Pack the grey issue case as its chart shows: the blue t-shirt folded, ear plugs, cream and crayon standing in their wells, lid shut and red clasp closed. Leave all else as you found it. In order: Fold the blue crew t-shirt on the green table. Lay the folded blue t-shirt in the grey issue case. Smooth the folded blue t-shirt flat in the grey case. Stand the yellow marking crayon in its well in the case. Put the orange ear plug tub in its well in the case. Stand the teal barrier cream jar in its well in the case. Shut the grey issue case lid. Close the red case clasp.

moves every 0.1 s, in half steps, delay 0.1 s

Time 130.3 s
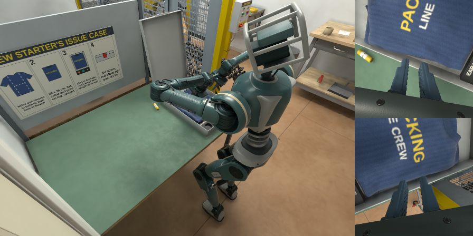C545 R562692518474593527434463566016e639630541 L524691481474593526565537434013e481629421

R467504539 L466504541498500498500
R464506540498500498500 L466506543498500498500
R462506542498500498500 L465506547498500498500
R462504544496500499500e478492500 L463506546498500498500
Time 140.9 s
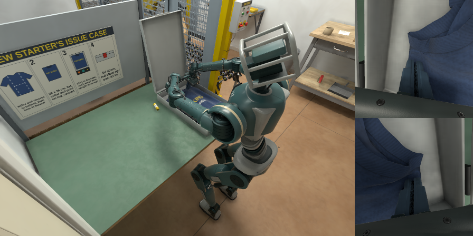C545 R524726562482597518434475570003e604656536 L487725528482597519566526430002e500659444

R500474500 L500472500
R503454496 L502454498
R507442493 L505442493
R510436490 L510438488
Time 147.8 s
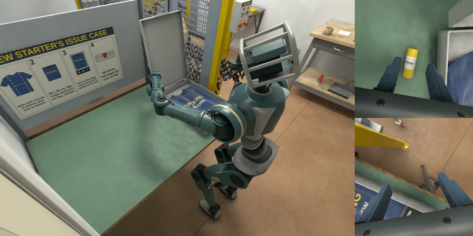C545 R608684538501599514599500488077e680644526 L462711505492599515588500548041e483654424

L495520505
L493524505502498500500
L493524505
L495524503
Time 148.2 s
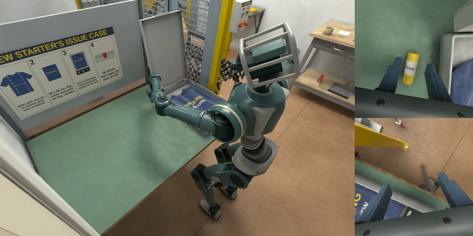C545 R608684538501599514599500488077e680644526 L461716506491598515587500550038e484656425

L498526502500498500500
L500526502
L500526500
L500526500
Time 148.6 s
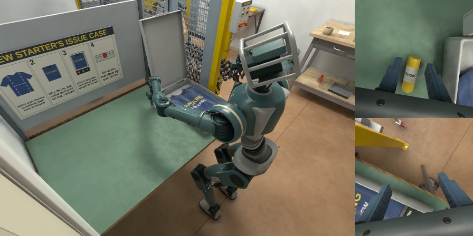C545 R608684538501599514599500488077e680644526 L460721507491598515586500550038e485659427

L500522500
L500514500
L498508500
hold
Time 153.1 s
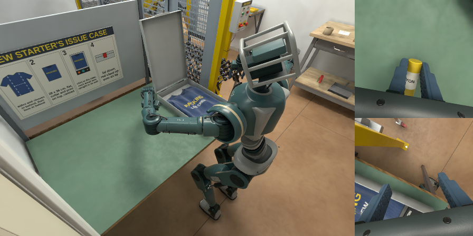C545 R608684538501599514599500488077e680644526 L460720476504598517597500476021e473657394

L499500449500526500500
L499500449498526498500
L499500449498524498500
L499500451500524500500
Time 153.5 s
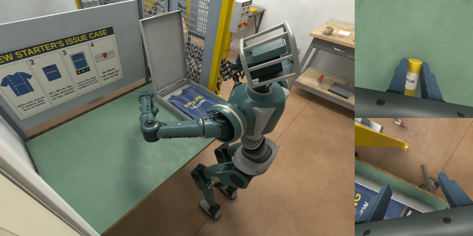C545 R608684538501599514599500488077e680644526 L459720464507598516590500457021e473657383

L498500455500526500500
L498500457500526500500
L499502459500524500500
L499508463500522500500
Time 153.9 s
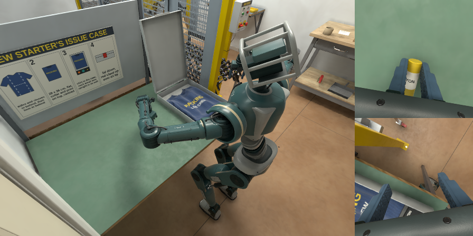C545 R608684538501599514599500488077e680644526 L459720454510598514580500440021e473656375

L500516467498520500500
L500522476498516500500
L499522484500510500500
L499514492
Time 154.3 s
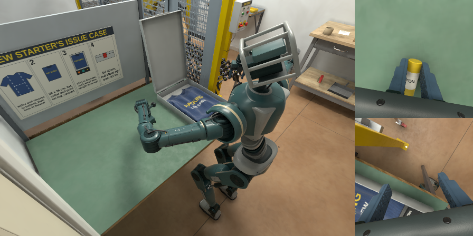C545 R608684538501599514599500488077e680644526 L459723447512599512570500429021e474657370

L501506496500502500500
hold
hold
hold
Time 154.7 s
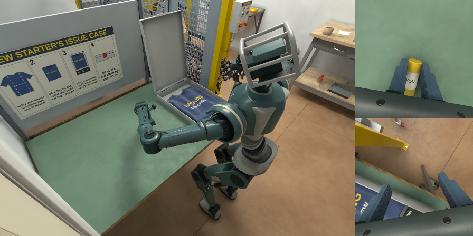C545 R608684538501599514599500488077e680644526 L459725445512599512569500427021e474658369

L500500502
L498502502
L498504502
L500504500
L500504500
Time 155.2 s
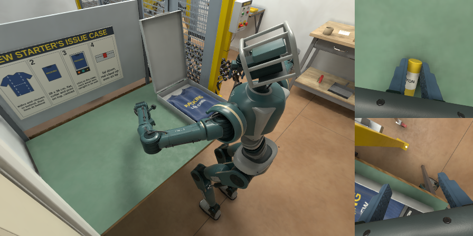C545 R608684538501599514599500488077e680644526 L458725446513598512569500427021e474658369

L500504500
hold
L500500500
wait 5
L500500500500500500515
L502500500500500500510
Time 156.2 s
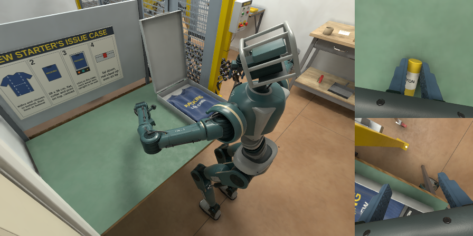C545 R608684538501599514599500488077e680644526 L458726446512598512569500427021e474658369

hold
L500500500
L498500500497500504500
L498500500490500512500
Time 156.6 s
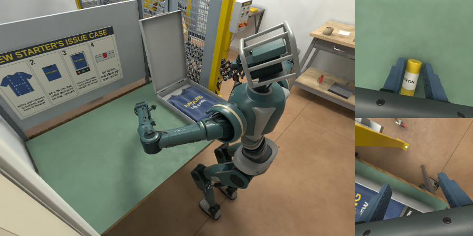C545 R608684538501599514599500488077e680644526 L458726446512599512569500427031e474658369

L500498500485500518500
L500498500483500517500
L498498498483500517500
L498498500482500519500
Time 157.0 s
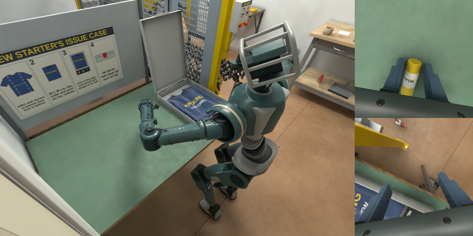C545 R608684538501599514599500488077e680644526 L458725446500600500569500427031e474657373

L498498500482500519500
L500498500482500519500
L500498498483500517500
L500500498483500517500
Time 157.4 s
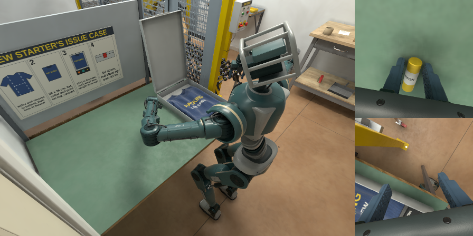C545 R608684538501599514599500488077e680644526 L458725445486598487569500427031e473657379

L500500500482500519500
L500500500482500519500
L498498500483500517500
L498500500483500517500
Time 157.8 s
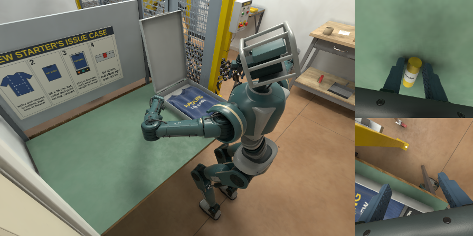C545 R608684538501599514599500488077e680644526 L458725445472593474569500427031e473657386

L500500500482500519500
L500500498482500519500
L500498500482500519500e504498535
L500500500483500517500
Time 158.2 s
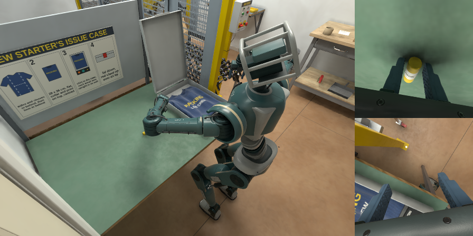C545 R608684538501599514599500488077e680644526 L458725445460583462569500428031e473658394

L500500500487500514500
hold
hold
hold
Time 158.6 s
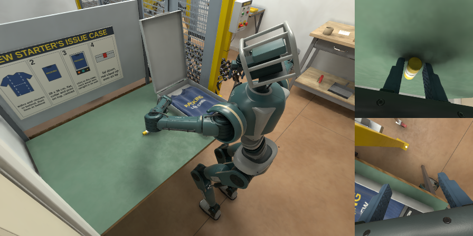C545 R608684538501599514599500488077e680644526 L458725445453577456569500428031e474658399

L500500500500500500493
hold
L500500500500500500493
hold
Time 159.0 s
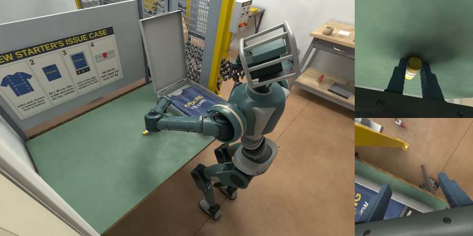C545 R608684538501599514599500488077e680644526 L458725445453577456569500428021e474658399

L500500500500500500493
hold
L500500500500500500493
L500500500500500500504
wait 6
L500486500
L500472500
L500454500e496472497
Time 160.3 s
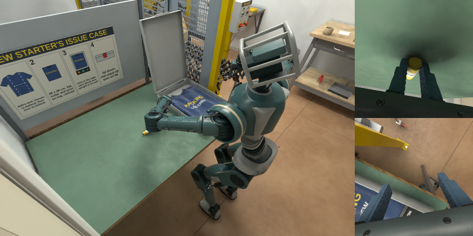C545 R608684538501599514599500488077e680644526 L458724445453577456569500427020e474658399

L500442502e496450501
L500442500e497448504
Re500498500 L500450500e500452500
L500462500503500496500e499458492
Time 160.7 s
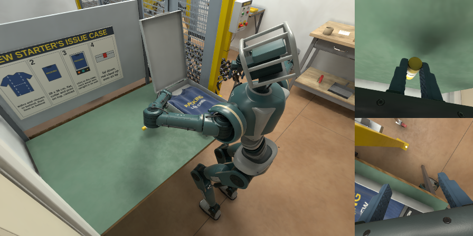C545 R608684538501599514599500488077e680644526 L458712445453577456569501427020e473649399

L504472503506500491500e500468490
L511476506508500487500e499476484
L517480509513502486500e499482484
L524482514513502484500
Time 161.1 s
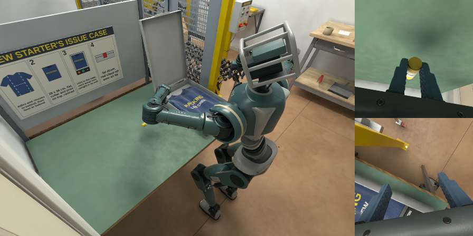C545 R608684538501599514599500488077e680644526 L459705446458581460569500427020e473642397

L532482516513502482500
L537482519513502482500
L541482520515502484500
L547484523515500484500
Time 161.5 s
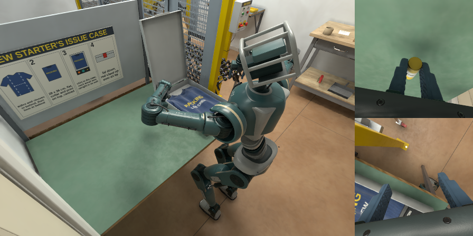C545 R608684538501599514599500488077e680644526 L466701449468590470567499426020e473640393

L553484524513500484500
L556486526513502484500
L560486527513502484500
L562488527513502482500e502494511
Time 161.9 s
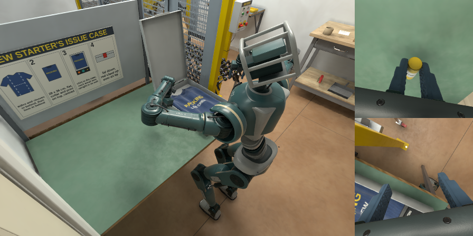C545 R608684538501599514599500488077e680644526 L477698455479596480566499425020e473640393

L564488528513502482500
L566488528513502484500
L568490529513502484500
L568490530515502482500
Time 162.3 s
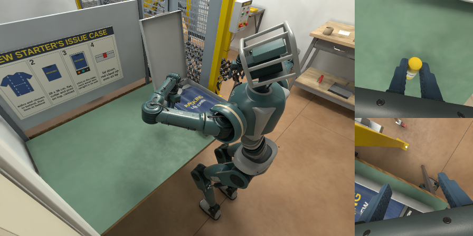C545 R608684538501599514599500488077e680644526 L491695461491599490565499424020e473639396

L568490530515502482500
L568492529513502484500
L568494527513502484500
L566494526513502482500
